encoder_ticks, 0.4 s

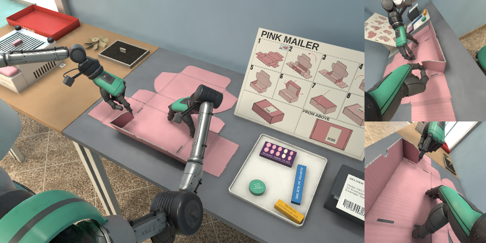R joints 59 14 -27 66 61 -83 -54, 619 -81 15, 2 2 -100, 26 96 3, 96, tips 16 -11 123, 21 106 124, 4 106 125, -13 107 122, -28 104 102. L joints 99 50 -97 90 111 -55 -43, 551 148 50, -1 7 -100, -27 96 7, 0, tips 32 -78 94, 28 -109 121, 5 -40 64, -10 -37 58, -22 -38 54. Torso joints 194. Base. Camera 29 -494 783, 57 40 -72, 53 -85 -5
2719,2204,1745,2803,2740,1100,1438,96,16,-11,123,21,106,124,4,106,125,-13,107,122,-28,104,102,3179,2613,939,3066,3310,1420,1562,0,32,-78,94,28,-109,121,5,-40,64,-10,-37,58,-22,-38,54,194,0,0,2048

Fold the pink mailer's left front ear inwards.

2720,2198,1734,2778,2729,1104,1437,96,19,-8,123,21,106,124,2,106,126,-13,107,122,-28,104,102,3202,2602,919,3158,3244,1440,1686,0,32,-78,94,28,-110,121,5,-40,64,-10,-37,58,-21,-37,55,193,0,0,2048
